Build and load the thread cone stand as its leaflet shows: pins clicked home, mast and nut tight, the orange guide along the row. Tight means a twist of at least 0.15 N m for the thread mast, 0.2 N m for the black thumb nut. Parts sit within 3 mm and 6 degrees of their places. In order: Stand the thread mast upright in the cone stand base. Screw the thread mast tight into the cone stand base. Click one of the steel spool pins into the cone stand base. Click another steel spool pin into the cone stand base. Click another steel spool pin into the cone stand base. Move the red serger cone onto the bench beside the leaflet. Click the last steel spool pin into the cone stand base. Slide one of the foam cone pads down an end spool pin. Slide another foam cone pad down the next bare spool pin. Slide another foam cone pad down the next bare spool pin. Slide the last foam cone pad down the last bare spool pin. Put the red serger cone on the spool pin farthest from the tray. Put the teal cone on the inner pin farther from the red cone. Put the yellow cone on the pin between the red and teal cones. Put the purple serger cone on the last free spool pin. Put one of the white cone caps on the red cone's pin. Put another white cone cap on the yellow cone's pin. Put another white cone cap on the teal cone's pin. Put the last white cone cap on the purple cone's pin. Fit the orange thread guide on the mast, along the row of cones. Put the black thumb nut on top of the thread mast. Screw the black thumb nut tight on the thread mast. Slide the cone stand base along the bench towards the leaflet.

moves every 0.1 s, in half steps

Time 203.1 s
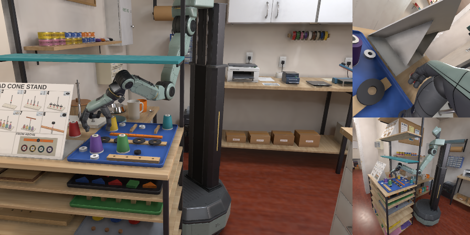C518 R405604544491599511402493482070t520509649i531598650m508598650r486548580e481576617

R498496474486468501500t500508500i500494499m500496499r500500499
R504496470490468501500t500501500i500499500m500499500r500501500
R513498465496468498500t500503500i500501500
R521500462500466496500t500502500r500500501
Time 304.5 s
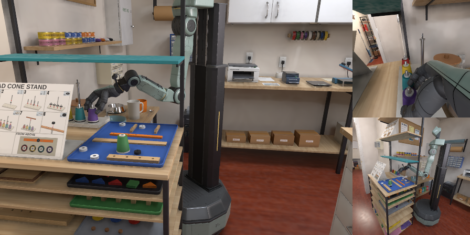C518 R390594584460575447418496557053t519520648i531592650m508592650r487549580e498591653

R496476502500482500500
R496470504500476500500
R496468502500472500500
R496468502500470500500
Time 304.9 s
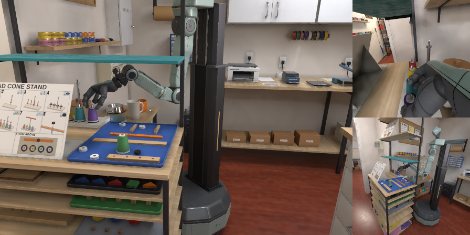C518 R389588584471575441408496540053t519520648i531591650m508592650r487549580e496591654

R496470500498472500500
R496474500498474500500
R498482500500480500500
R498490502500488500500
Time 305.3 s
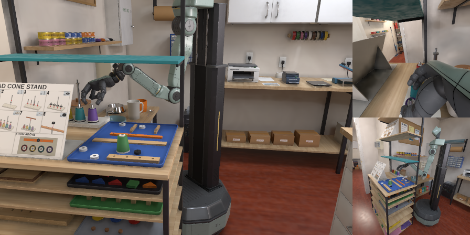C518 R389583584482575436403496523053t519520648i531591650m508592650r487549580e493590654

R500496502500494500500
R500498500
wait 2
Ri499501500
Rt500497501i498505502m500495498
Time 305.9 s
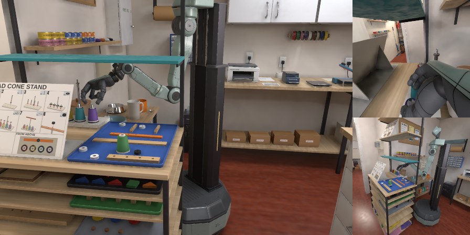C518 R389583584483575436402496522053t519520648i531592650m508592650r487549580e492590654

Rt500487502i496516502m499476485
Rt500476501i492525500m499467466
Rt501473498i493522498m500470451
Rt500481497i493516497m501486459
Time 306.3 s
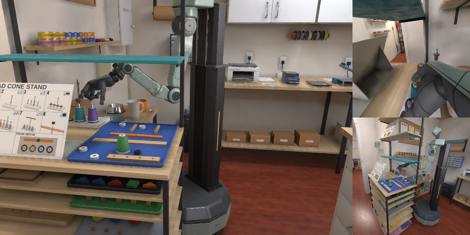C518 R389583584483575436402496522074t519493649i522619650m507554604r487549580e492590654

Rt500490498i496508498m501495481
Rt500496499i498504499m501498492
Rm500500496
R502502502t500502501i500499501
